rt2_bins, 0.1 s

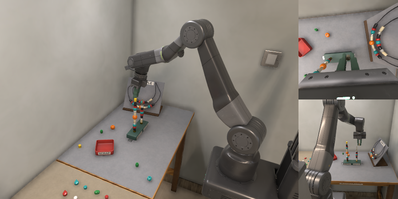R 648 -215 188, 18 0 -98, 0 -100 0, 12. Base. Camera 162 775 748, 33 -82 -47, -91 -40 5

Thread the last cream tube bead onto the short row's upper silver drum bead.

0 116 134 135 128 128 128 234 128 128 128
